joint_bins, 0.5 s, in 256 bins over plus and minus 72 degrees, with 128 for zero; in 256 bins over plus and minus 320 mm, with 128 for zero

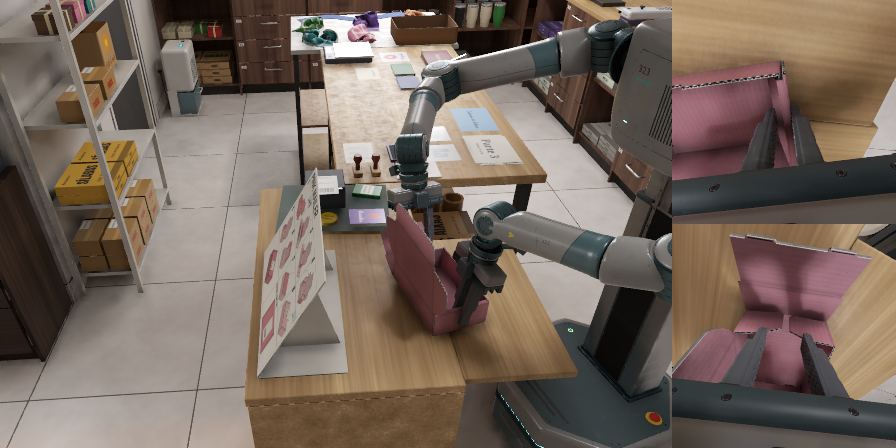R joints 73 31 -86 87 86 -69 -36, 656 -94 73, 1 32 -95, -100 0 -1, 48. L joints 72 28 -91 94 64 -77 69, 651 116 38, 17 -2 -98, 0 100 -2, 20. Torso joints 820. Base. Camera 1200 867 938, -26 -77 -58, -94 33 -1

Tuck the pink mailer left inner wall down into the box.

128 128 128 128 128 128 128 97 128 128 128 128 128 128 128 18 128 128 128 128
